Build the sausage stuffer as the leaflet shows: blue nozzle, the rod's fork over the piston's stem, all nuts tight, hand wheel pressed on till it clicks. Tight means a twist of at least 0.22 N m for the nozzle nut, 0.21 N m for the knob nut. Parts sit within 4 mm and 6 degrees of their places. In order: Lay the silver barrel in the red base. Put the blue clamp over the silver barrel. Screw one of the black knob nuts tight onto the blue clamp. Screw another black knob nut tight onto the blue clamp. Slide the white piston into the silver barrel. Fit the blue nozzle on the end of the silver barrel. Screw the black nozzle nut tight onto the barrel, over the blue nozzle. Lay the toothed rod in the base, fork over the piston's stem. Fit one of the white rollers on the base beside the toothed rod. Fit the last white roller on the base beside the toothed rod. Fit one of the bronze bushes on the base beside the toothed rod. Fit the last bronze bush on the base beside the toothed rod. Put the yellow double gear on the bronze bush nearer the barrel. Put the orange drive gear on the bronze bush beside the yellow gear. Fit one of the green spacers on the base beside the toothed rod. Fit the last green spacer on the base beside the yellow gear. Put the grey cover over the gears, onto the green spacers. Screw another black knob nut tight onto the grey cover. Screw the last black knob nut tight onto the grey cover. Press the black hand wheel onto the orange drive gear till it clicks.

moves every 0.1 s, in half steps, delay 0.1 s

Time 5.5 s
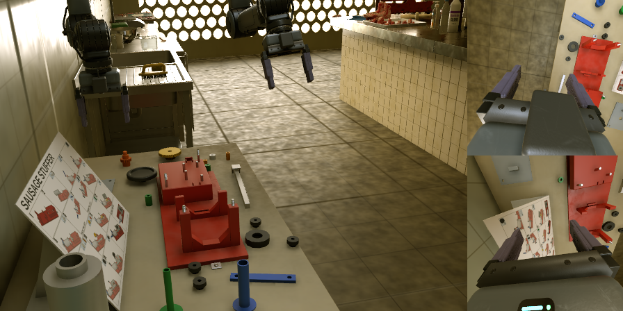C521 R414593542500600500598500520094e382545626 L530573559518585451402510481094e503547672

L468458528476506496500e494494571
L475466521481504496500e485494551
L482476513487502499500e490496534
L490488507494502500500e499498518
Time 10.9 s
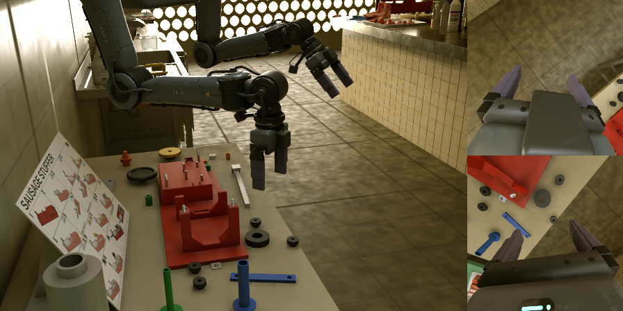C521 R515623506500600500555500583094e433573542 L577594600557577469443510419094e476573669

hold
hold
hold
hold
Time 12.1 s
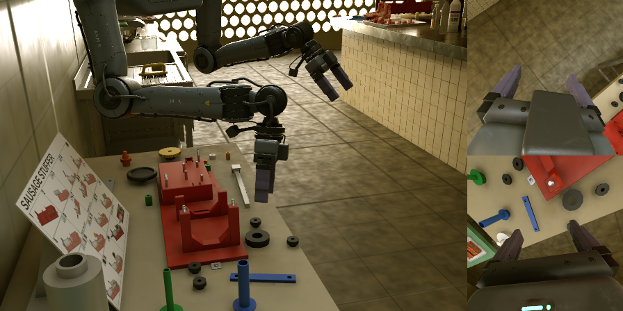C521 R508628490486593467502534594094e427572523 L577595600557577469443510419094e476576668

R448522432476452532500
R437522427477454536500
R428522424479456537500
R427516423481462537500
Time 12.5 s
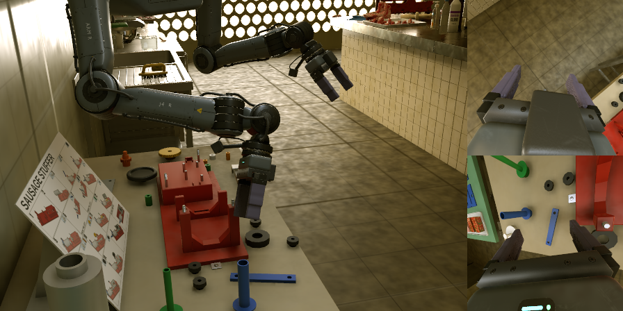C521 R494632474477580445460544580094e421565507 L577594600557577469443510419094e476576668

R423514425483466539500
R421510426486470539500
R419506426487474537500
R419502429488478536500
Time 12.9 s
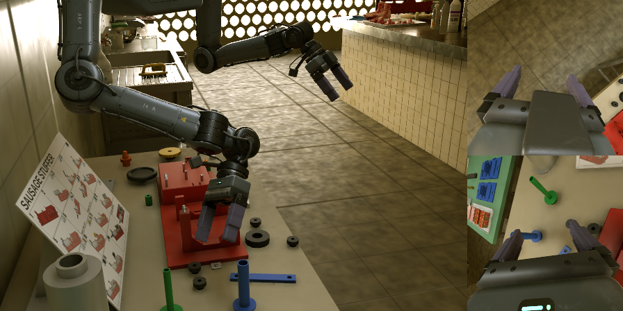C521 R479634459471567432434538565094e415557496 L577595600557577469443510419094e476576668

R417498430491482536500
R416494435491484536500
R415490436493484534500
R415488436493486534500
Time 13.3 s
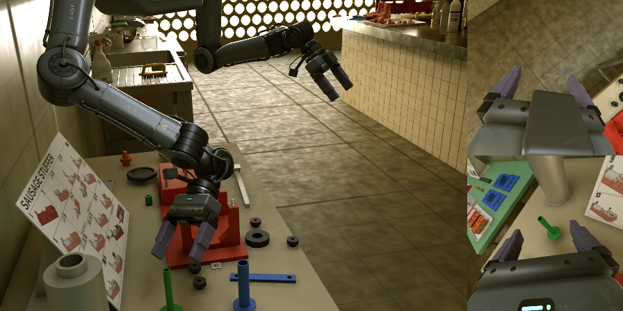C521 R458633442464551422417519552094e409550488 L577595600557577469443510419094e476576668

R413486438494488533500
R415484439495490531500
R419486440494492530500
R443496452495494520500
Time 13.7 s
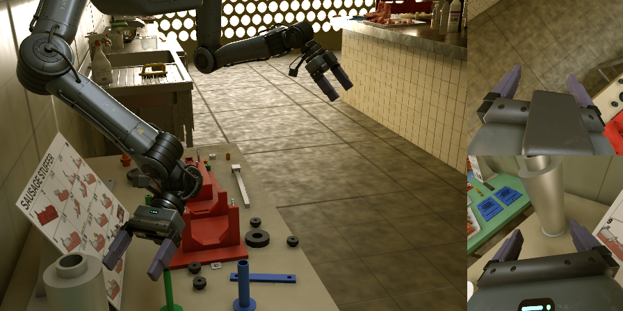C521 R441630430460540418411503545094e405542483 L577595599557577469443510419094e476576668

R471504467
R490504485500500503500
hold
hold
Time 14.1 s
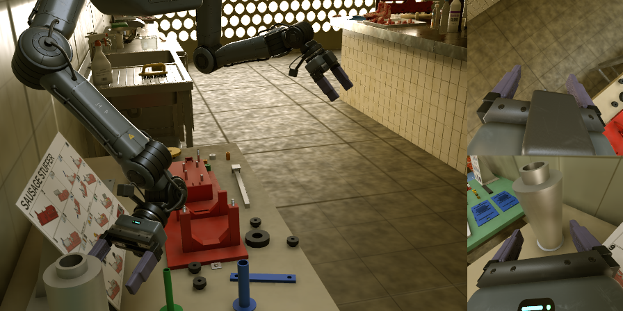C521 R437630426459537417410500544094e405541481 L577595600557577469443510419094e476576668

hold
hold
R491510483
R482520467
R479522455
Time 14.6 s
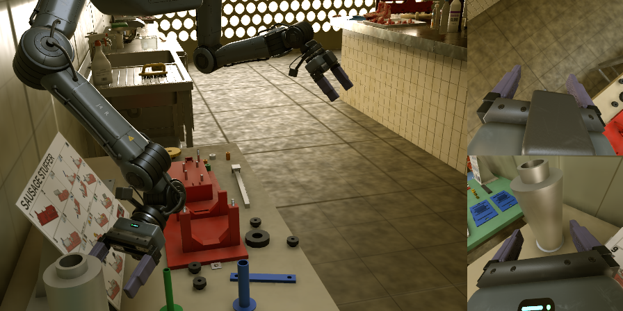C521 R435633422459537417410500544094e407541481 L577595600557577469443510419094e476576668

R479522455501500499500
R479522455
R477520457
R482516467
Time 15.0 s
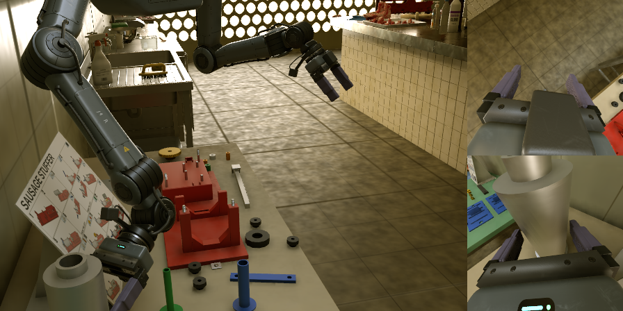C521 R430638411459537417410500545094e411542481 L577595600557577469443510419094e476576669

R489510479
R494504489
hold
hold
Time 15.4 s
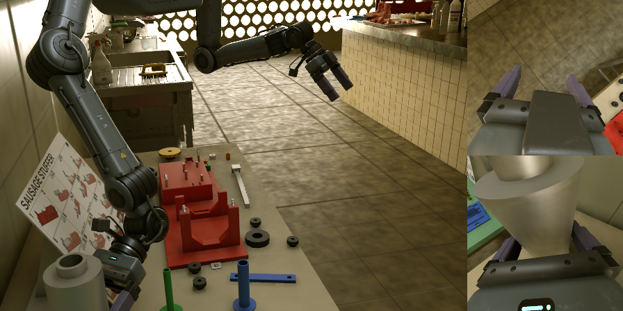C521 R429639409459538417410500544094e412542482 L577595600557577469443510419094e476576668

R500500500500498500482
hold
R500500500500500500500
hold
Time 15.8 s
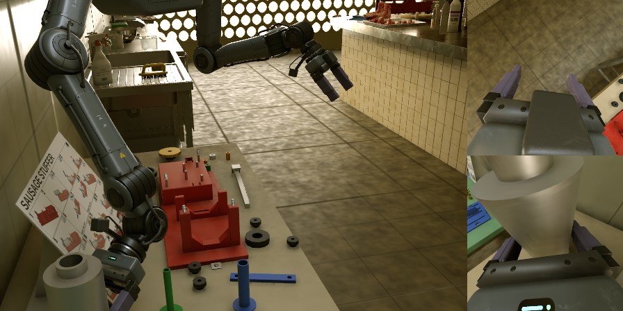C521 R429639409459538417410500544092e412542482 L577595600557577469443510419094e476576668

hold
hold
hold
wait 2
R499482499
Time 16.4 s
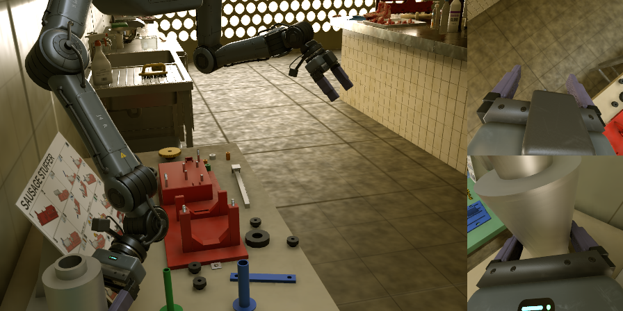C521 R429639409460538417410500544088e412542482 L577595600557577469443510419094e476576668

R501464501
R516438504504498496500
R532420513510494493500
R544412520515490492500
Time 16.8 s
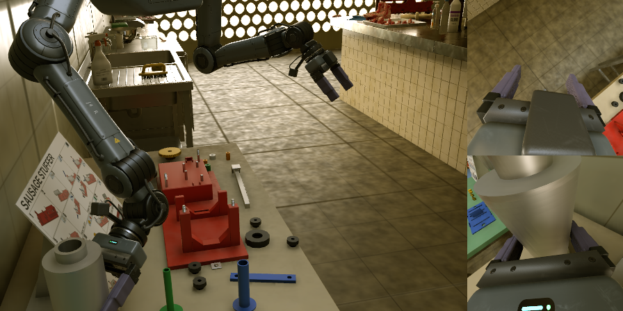C521 R432627411463543418409501542088e403533477 L577594600557577469443510419094e476576668

R553414525518490490500
R559414528519490488500
R562416531519488488500e476478496
R566422538522486488500e490486496
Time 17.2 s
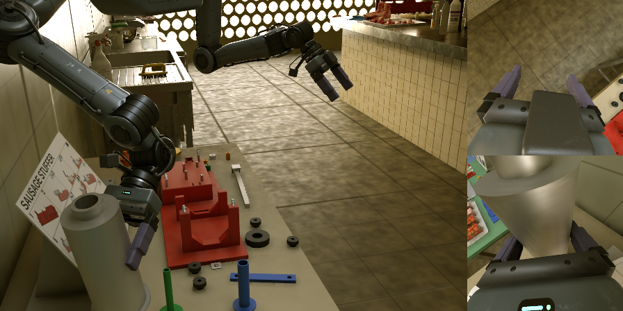C521 R446607420476560424405503532088e394526475 L577595600557577469443510419094e475576668

R569432546525486488500e501498496
R571448556528486488500
R570464563528484488500
R569474567531484488500e521496492
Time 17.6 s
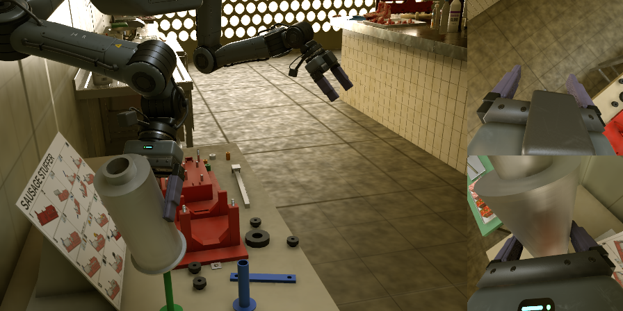C521 R461598433491577437403506522088e395526475 L577595600557577469443510419094e476576668

R564480572532484489500e526476484
R560484576531486491500e528464479
R555490579529486492500e526468484
R549492585531484493500e524472487
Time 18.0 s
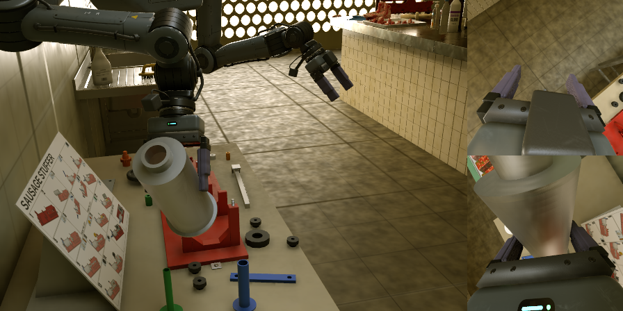C521 R473595450502590457401508512088e401520471 L577595600557577469443510419094e476576669

R545490589534484493500e519474488
R538484591534484496500e521468487
R534482592532484498500e524464487
R528482595534484499500e524468489
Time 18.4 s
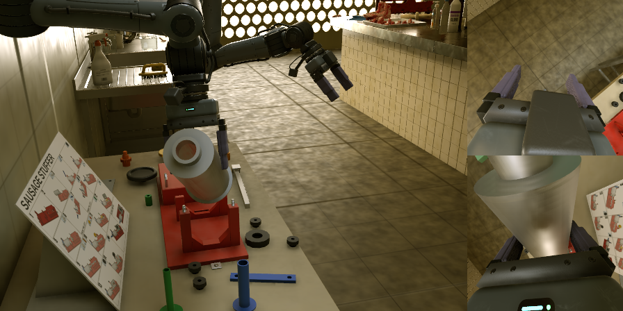C521 R480593467508597478400509504088e405513469 L577595600557577469443510419094e476576669

R520486596535484500500e522468491
R511494596534486502500e521470492
R506504596533486503500e522474494
R496524595533484506500e523490496
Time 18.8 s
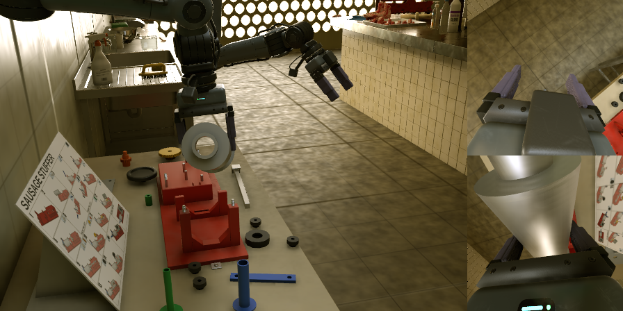C521 R482594491506600508400507494088e410507467 L577595600557577469443510419094e476575669

R490544589531484508500e526516502
R487562581529488508500e524534506
R484576573523490508500e526536508
R481582561520490508500e526542511
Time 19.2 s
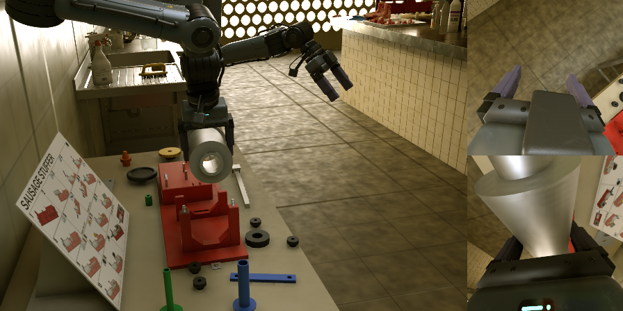C521 R479607506499597526401502486088e415513468 L577595600557577469443510419094e476576669

R483584553519490507500e523554516
R487582537514494505500
R492576523509496503500
R497554509
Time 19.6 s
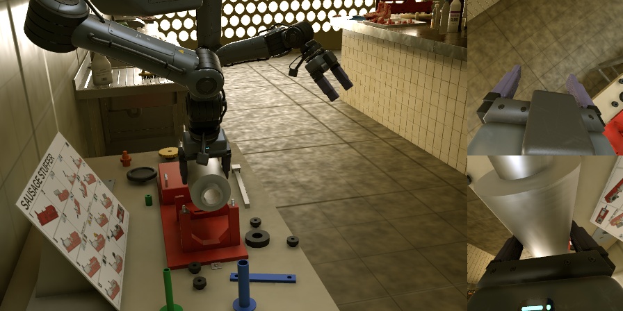C521 R476625515493593537402500480088e420524472 L577595600557577470443510419094e476576669

R499532501500500500500
R500514497
hold
hold
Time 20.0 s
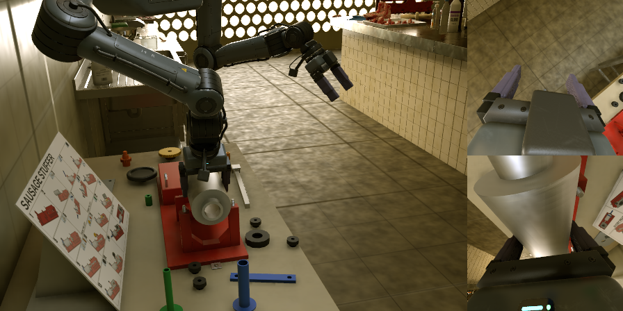C521 R476630515493593537402500480088e421527473 L577595600557577469443510419094e476576668

hold
hold
R500506503
R499516504
R499528504
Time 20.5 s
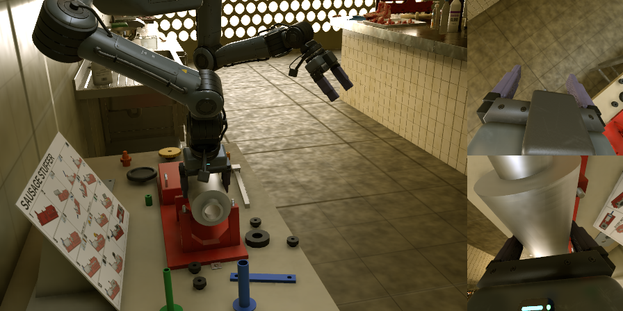C521 R476632516493593537402500481088e422528473 L577595600557577469443510419094e476576668

R499536504499500499500
R500540503
R500538500
R500530497
